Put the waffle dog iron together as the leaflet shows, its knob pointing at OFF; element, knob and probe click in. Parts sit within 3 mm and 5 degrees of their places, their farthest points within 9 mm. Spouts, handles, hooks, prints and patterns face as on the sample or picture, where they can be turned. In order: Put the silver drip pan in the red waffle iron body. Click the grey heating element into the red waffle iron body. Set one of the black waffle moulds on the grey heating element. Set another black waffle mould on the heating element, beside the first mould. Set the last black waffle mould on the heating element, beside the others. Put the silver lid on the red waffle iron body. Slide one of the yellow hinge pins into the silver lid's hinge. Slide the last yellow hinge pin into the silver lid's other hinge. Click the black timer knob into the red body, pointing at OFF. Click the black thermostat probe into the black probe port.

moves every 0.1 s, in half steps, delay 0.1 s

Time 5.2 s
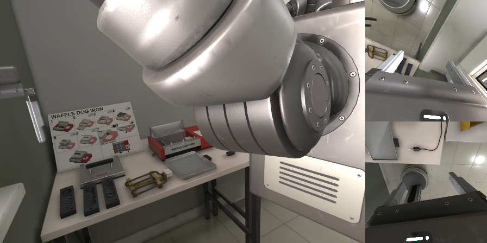C515 R566539472500600500576500565110e627458464 L420529327500600500424500435110e453446274

hold
B500500498
B500500492
B500500483
B500500473
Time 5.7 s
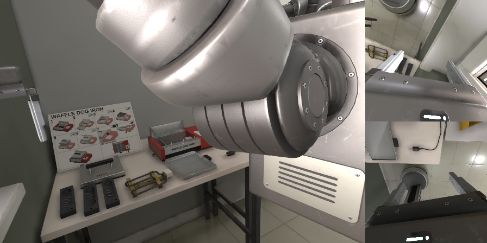C515 R568539472500600500577500564110e628458464 L420529329500600500423500436110e453446275

R504500501 B500500465
L503498505 B500500458
B500500450
R502500501 B500500444
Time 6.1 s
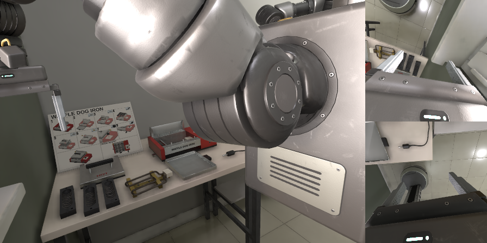C515 R581539472500600500582500557110e641458458 L420529344500600500418500443110e448446287

L500500500 B500500438
B500500432
B500500428
R502500499 L502500501 B500500423
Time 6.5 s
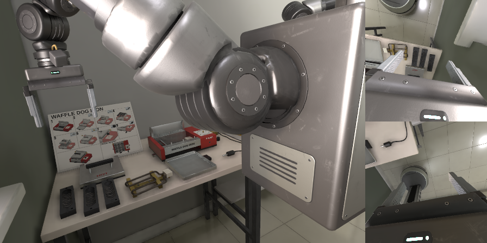C515 R610539468500600500592500539110e663458444 L426529376500600500408500461110e442446311

B500500420
B500500416
B500500414
L502498501 B500500416
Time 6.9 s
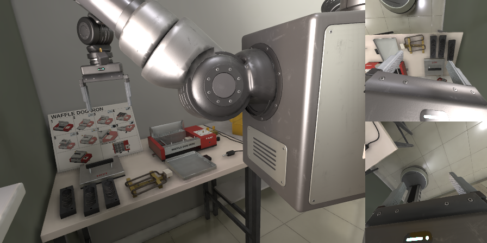C515 R638539458500600500598500519110e687458421 L439529406500600500402500481110e441446343

B500500416
B500500416
B500500417
B500500420
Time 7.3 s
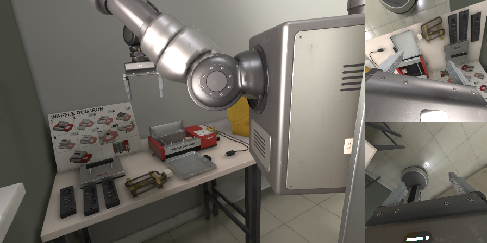C515 R667539439500600500600500494110e706458391 L461529438500600500400500506110e448446376

B500500424
B500500429
B500500435
B500500440
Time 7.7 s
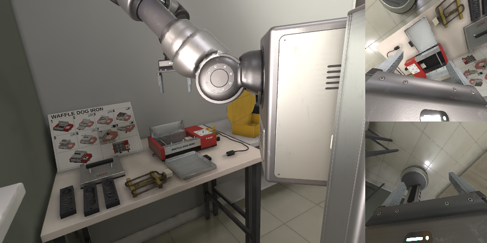C515 R691539413499600500595501470110e716458360 L491529463500600500405500530110e462446404

L498500499 B500500447
R499500502 L498500499 B500500455
L496500499 B500500461
B500500469
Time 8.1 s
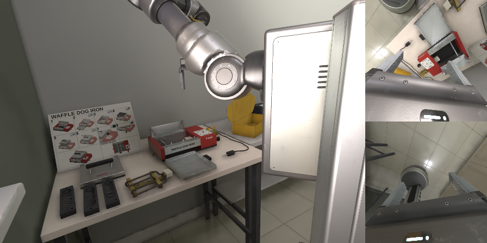C515 R702539395500600500590501456110e718458337 L512529474500600500410500544110e475446421

B500500478
L498500499 B500500487
R498500501 L496500499
B502500505
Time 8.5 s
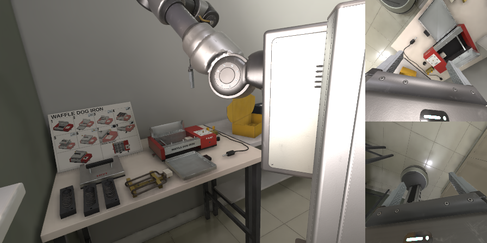C515 R705539387500600500587501450110e718458327 L520529477500600500413500549110e481446428

B506500515
B510500526
R500500506 B513500535
L499502504 B516501544
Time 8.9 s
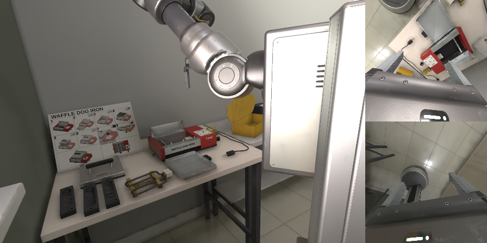C515 R703539396500600500589501455110e720458335 L514528476500600500411500545110e479446426

B520501552
R498500501 L496502499 B522501558
R498500501 B525501565
B527502571
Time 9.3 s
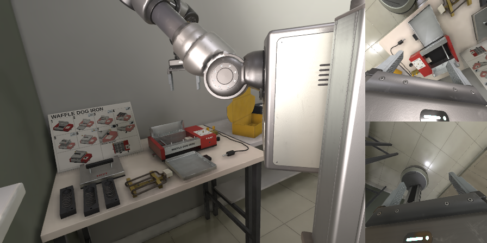C515 R695539424500600500595500469110e721458363 L495529472500600500405500530110e469446418

L498500501 B529502575
R498500501 B531502580
B532502582
B532503584
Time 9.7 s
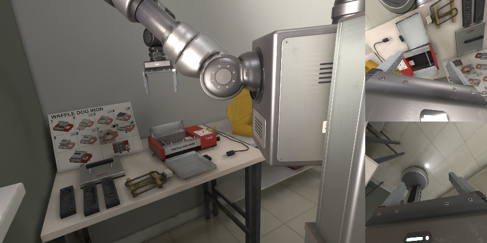C515 R676539460500600500600500492110e715458405 L470529462500600500400500508110e457446403

B532503584
B532503582
B531503578
B529502576
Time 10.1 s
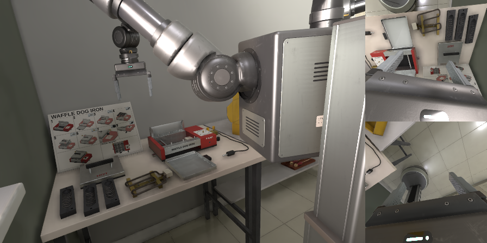C515 R647539493500600500599500516110e698458450 L447529445500600500401500483110e449446385

B527502570
B526502566
B523502560
R502498499 B520502552
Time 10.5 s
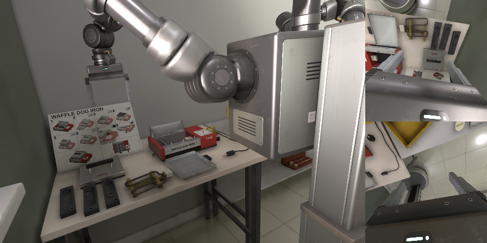C515 R616539514500600500593500536110e674458484 L431529426500600500407500464110e445446367

B517501544
L502498501 B514501534
L504498501 B510501526
B506501516
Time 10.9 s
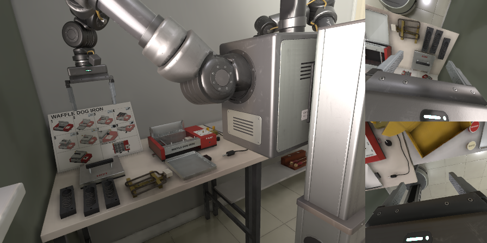C515 R597539524500600500588500547110e656458502 L423529414500600500412500452110e444446356

R505500497 L504498501 B502501508
hold
hold
hold
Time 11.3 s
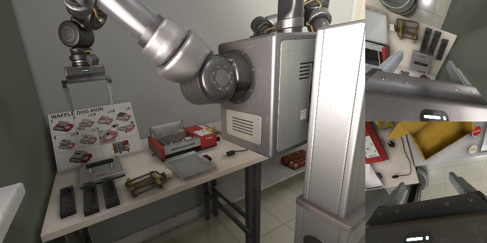C515 R594539525500600500587500549110e652458506 L422529412500600500413500451110e445446354

hold
hold
B500500500
L499502496
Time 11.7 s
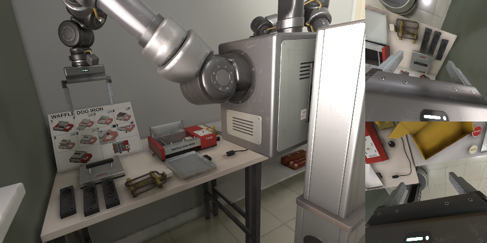C515 R594539525500600500587500549110e652458506 L422529412500600500413500451110e445446354

L497504489502498499500
L493510479505494497500
L487516471507492496500
L487522465508492494500
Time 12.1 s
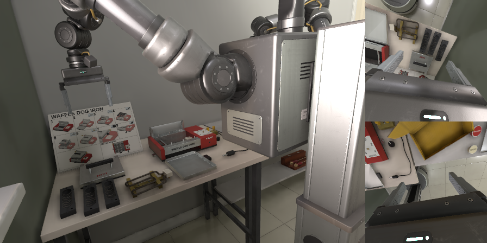C515 R594539525500600500587501549110e652458506 L421530409501600502414502448110e444448351

L488528461509492492500e488534447
L492538462511490491500e486544442
L498546464512490489500e481558436
L503556468515492486500e479572436
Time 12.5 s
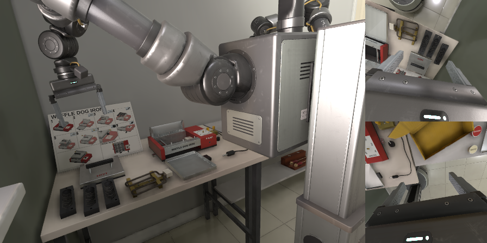C515 R594539525500600500587501549110e652458506 L419537402507599510418512443110e441455339

L510568474515494484500e476584439
L520578483516496482500e474594445
L532584499516500480500e471606456
L545588517517504478500e469616472
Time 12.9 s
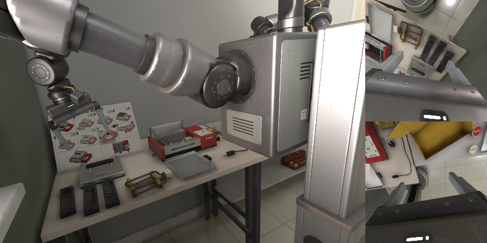C515 R594539525500600500587500549110e652458506 L422552397519596522423528443110e436473326

L559588534517510478500e466626488
L570584552516514480500e465630506
L582578568518520480500e465626527
L597570582518526480500
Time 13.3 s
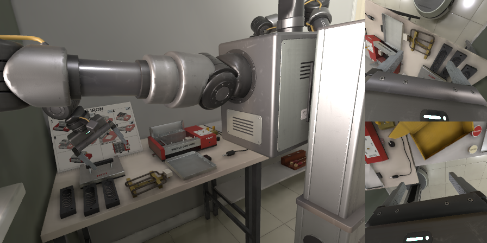C515 R594539525500600500587500549110e652458506 L435570405536588531425547453110e429498323

L607554591517532484500e466612575
L616544596516538488500e467598599
L620530597517542492500e470578616
L622516590515546498500e477558629
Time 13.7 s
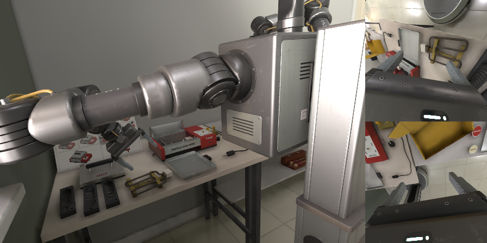C515 R594539525500600500587500549110e652458506 L458581424553579530422560479110e422522339

L625506580514548502500e484542641
L620500568514550508500e492518650
L609496555513552512500e500496650
L600494544511552518500e508476650
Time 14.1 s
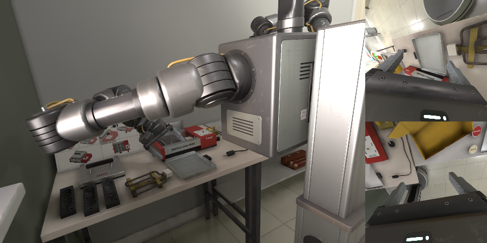C515 R594539525500600500587500549110e652458506 L483583440559579518419557514110e418531368

L584496533510550522500e518462640
L572496523511548526500e528448639
L556496514511546528500e533436622
L541498508510542530500e539426611
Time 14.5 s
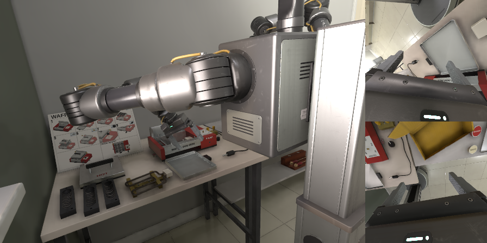C515 R594539525500600500587500549110e652458506 L499582446551586505422544544110e422524398

L526500505508540531500e544424600
L512500503507536533500e550420587
L501500502506532531500e554424574
L494498500506528531500e551432563
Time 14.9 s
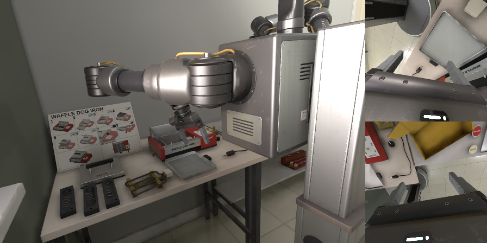C515 R594539525500600500587500549110e652458506 L505582448528596499432521570110e431508420

L489496501504524528500e548434551
L485498502503520524500e541442537
L484496504505516520500e538454528
L485496502503512518500e531466523
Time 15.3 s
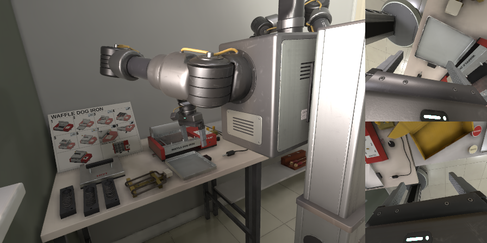C515 R594539525500600500587500549110e652458506 L503582448510599498441508580110e441495431

L487498500502508513500e524474517
L491498502502506509500e516484511
Le509490505
hold
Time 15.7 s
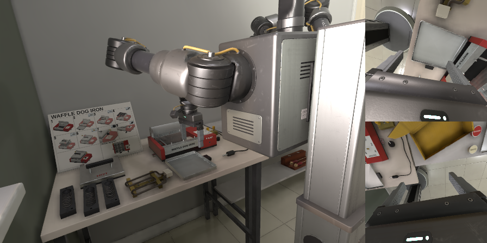C515 R594539525500600500587500549110e652458506 L500581449500600500447500585110e446489434

hold
L502500501500500500460
L507506506500500500460
L514514517500502500460e518498518
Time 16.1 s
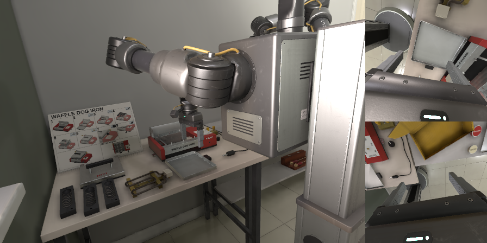C515 R594539525500600500587500549110e652458506 L501581449500600500447500585107e447488434

L525528534500504500466e536500533
L537540552500506500500e547516545
L548550564498506499500
L552554571500506500500
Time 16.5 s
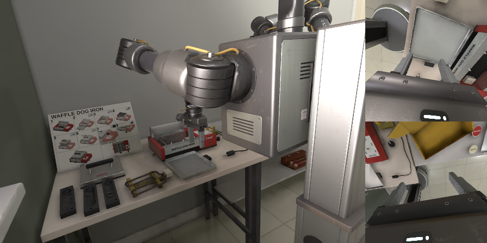C515 R594539525500600500587500549110e652458506 L505587455500600500449500586066e454490441

L549554566500508500500
L543554558
L528544539502504499500
L513532518
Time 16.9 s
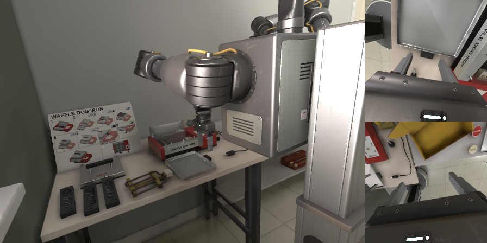C515 R594539525500600500587500549110e652458506 L517599470500600499453501588066e466500451

L505520506
L500512500
hold
hold
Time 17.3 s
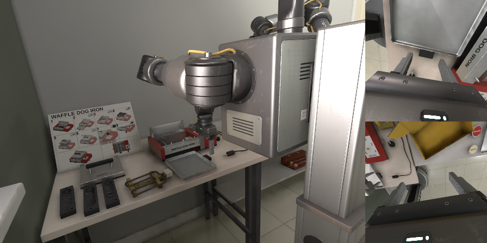C515 R594539525500600500587500549110e652458506 L518603472500600500454500589066e468505453

hold
L500504500
L500510500
L500522500
L500530500
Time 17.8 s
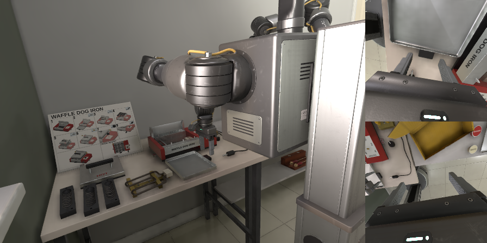C515 R594539525500600500587500549110e652458506 L517604472500600500454500589066e468505453

L502536501500502500500
L502534501e507522504
L501526498e505514504
L498514499
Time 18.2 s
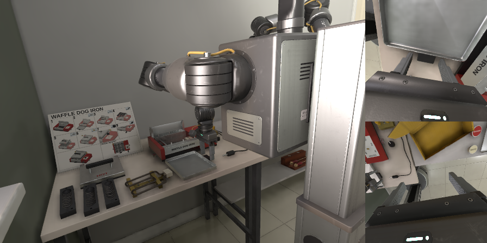C515 R594539525500600500587500549110e652459506 L518611472500600500455500589066e469511454

L500506500
hold
L500500500
L500500500500500500460
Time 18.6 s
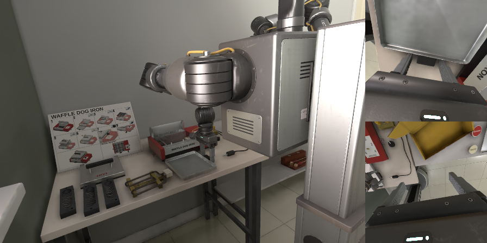C515 R594539525500600500587500549110e652458506 L518613472500600500455500589066e469512454

L500500500500500500460
L500500500500500500460
L500500500500500500460
L500500500500500500460
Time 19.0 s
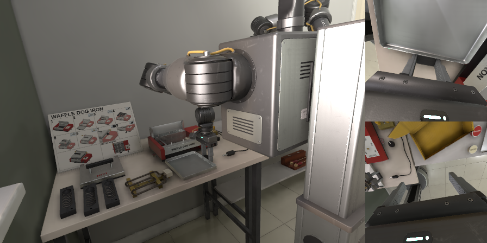C515 R594539525500600500587500549110e652458506 L518613472500600500455500589043e469512454

L500500500500500500490
L500500500500500500490
L500500500500500500490
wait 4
L501494498
L501488496
L504476493
L507462492
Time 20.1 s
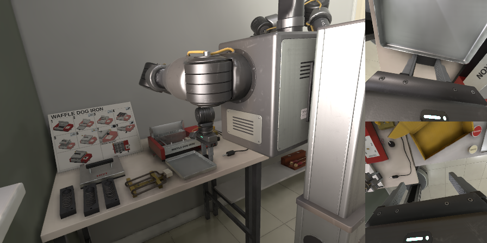C515 R594539525500600500587500549110e652458506 L518613472501600500455500589043e469511454

L511448491499506502500
L517444486499514502500
L525462464498532501500
L528484439498546501500
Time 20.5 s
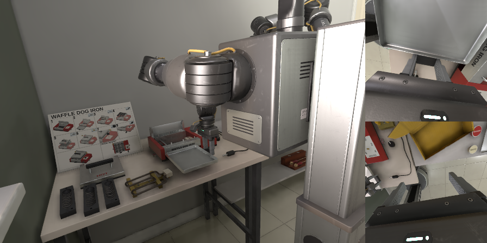C515 R594539525500600500587500549110e652458506 L520603470501600500459500591043e469504454

L525496428499556502500e521490508
L521500427499558502500e518492509
L513502435499558502500e519500507
L505502439499558502500e508500507
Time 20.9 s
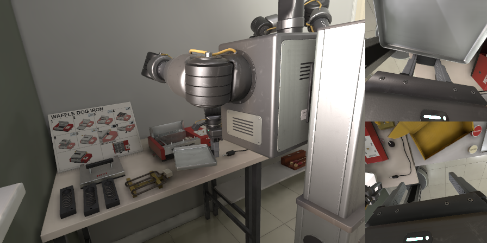C515 R594539525500600500587500549110e652458506 L526601456500600500496500600043e473502455

L495502444498558501500e501500502
L487502450498558501500e500500500
L479504458499558502500e487504496
L472502469499558502500e479502492
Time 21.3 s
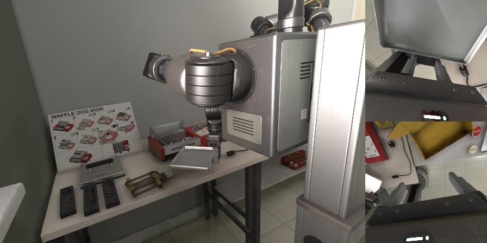C515 R594539525500600500587500549110e652458506 L525602445500600499538500593043e473503455

L464502479499556502500e467502486
L458502486499556502500e460504480
L452502494501556502500e449502475
L453504503502552501500e452504472
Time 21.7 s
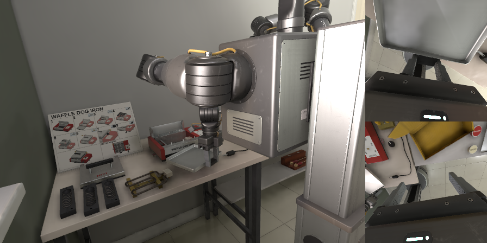C515 R594539525500600500587500549110e652458506 L518603439500600499573501568043e466504452

L468514509502538501500e464512479
L484524512501520502500e483520493
L494522515501508502500e494520498
L498518514e496514501
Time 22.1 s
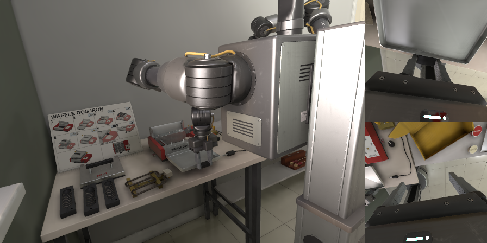C515 R594539525500600500587500549110e652458506 L511605440500600499589500546043e458507448

L498514508e500512500
L498502508e501498498
L498504501e500502500
Le500496500
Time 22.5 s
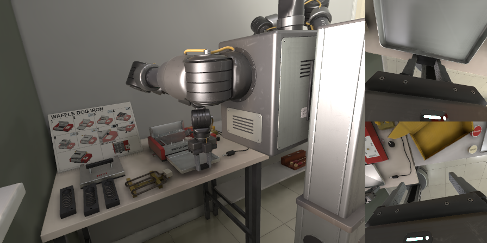C515 R594539525500600500587500549110e652458506 L510609443499600499590501544043e458510447

L499496502502502501500
hold
hold
hold
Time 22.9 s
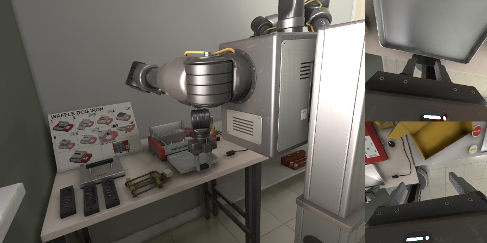C515 R594539525500600500587500549110e652458506 L510609443500600500590501544043e458510447

L499498502
L501498504
L498498508
L495498511502502501500
L493498517
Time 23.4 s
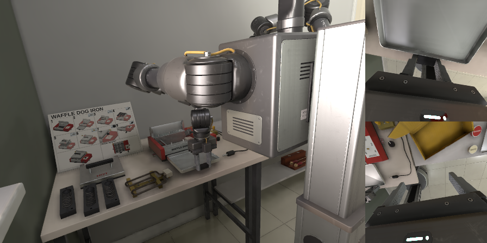C515 R594539525500600500587500549110e652458506 L510609444500600499590501543043e458510447

L489498524
L485498531
L479500542
L475500551
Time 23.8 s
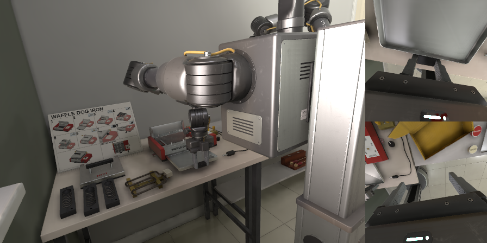C515 R594539525500600500587500549110e652458506 L508609449500600500590500543043e456509446

L470498560e488490490
L469496564504498501500e492488493
L468496568e497490497
L468496568e500490500
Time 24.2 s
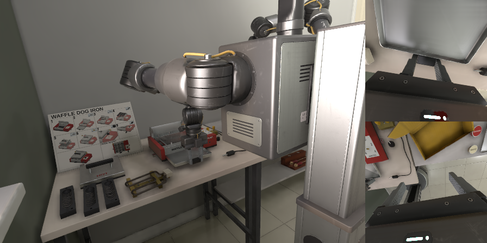C515 R594539525500600500587500549110e652459506 L503609459500600499590500543043e453508444

L468500566e505494504
L469498564
L474500555
L479500544
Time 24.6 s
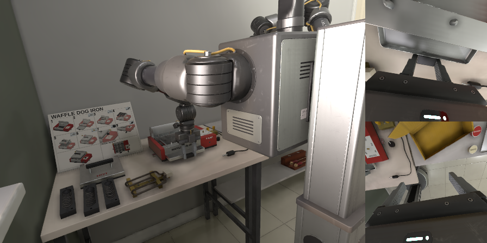C515 R594539525500600500587500549110e652458506 L496609475500600500590500543043e454507444

L484498533
L489500522
L492500512
hold
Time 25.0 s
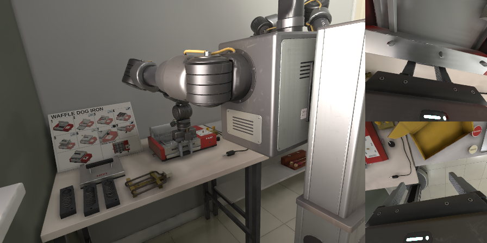C515 R594539525500600500587500549110e652458506 L492609482500600500590500543043e455507446

L499498502
hold
hold
hold
L500500500500500500513
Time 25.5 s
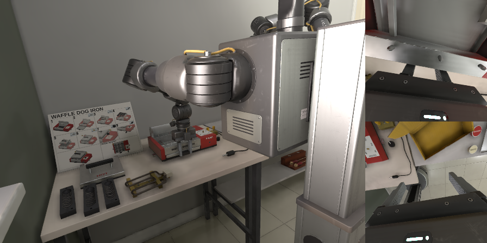C515 R594539525500600500587500549110e652458506 L492610483499600500590500543043e456508446

hold
hold
hold
L500498500500500500500
